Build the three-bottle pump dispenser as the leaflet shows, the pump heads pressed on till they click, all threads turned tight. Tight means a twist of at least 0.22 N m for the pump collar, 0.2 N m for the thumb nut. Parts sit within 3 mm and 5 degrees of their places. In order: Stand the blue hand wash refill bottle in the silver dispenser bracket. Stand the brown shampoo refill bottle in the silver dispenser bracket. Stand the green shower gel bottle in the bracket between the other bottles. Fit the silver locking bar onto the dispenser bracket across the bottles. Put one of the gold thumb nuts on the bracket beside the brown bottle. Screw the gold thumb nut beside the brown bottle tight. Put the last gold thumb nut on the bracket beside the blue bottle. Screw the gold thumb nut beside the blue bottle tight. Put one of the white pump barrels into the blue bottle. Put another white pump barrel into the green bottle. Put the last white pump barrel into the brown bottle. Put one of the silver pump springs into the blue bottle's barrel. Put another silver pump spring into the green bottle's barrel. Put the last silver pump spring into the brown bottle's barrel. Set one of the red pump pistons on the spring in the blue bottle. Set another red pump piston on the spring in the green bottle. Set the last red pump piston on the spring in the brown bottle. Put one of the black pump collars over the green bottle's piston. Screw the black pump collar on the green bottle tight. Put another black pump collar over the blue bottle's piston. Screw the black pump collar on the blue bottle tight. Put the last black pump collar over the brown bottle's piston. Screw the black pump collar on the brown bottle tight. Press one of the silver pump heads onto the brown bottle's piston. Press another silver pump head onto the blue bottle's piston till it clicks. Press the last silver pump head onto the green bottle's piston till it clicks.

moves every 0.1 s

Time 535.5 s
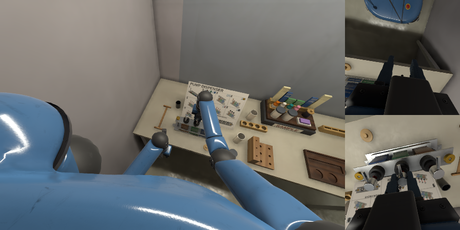C558 R543694362500600502405499532023e551637282 L487700305500600500405500530040e438650244 E518558

R501509498
R500503499
R500500499
R500499500
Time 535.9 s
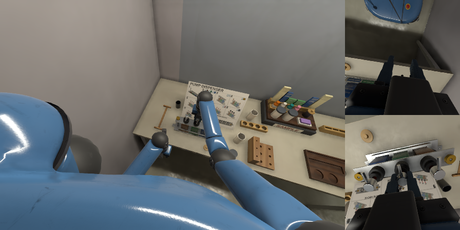C558 R542694361500600501405500532023e550637281 L486700305500600500405500530040e437650242 E518558

R500498500
hold
hold
hold
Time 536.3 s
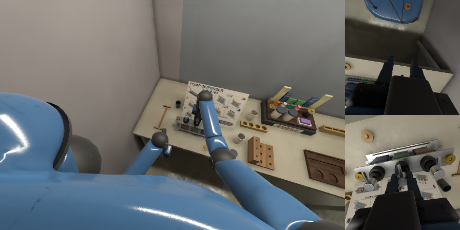C558 R542693361500600500405500532023e550637281 L486700305500600500405500530040e437650242 E518558

R500500500500500500512
hold
hold
hold
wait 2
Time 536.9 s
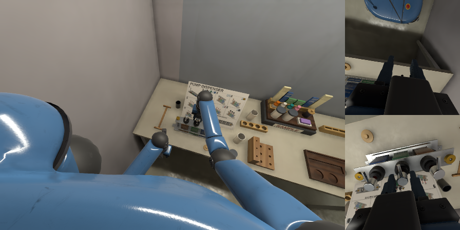C558 R542693361500600500405500532035e550637281 L486700305500600500405500530040e437650242 E518558

R500497500
R500485500
R500471500
R500462499
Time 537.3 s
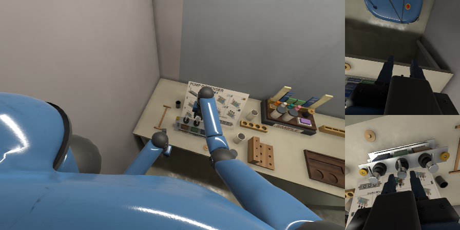C558 R542685361500600501405500532035e550636281 L486700305500600500405500530040e437650242 E518558

R500459499500500500510
R500466500
R500478500
R500490500499500500500
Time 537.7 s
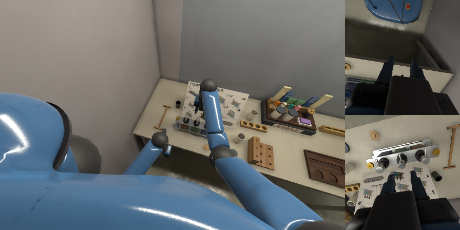C558 R542672361500600501405500532044e550635283 L486700305500600500405500530040e437650242 E518558

R500497500
hold
hold
hold
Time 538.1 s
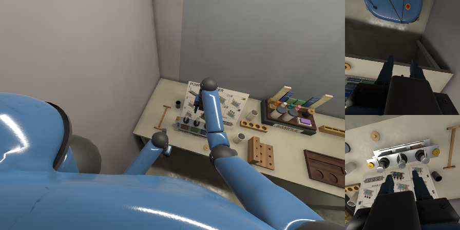C558 R542672361500600500405500532045e550634284 L486700305500600500405500530040e437650242 E518558

hold
hold
hold
hold
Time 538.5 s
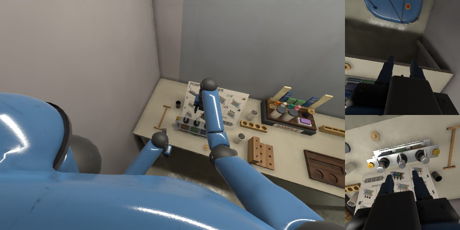C558 R542672361500600500405500532045e550634284 L486700305500600500405500530040e437650242 E518558

done
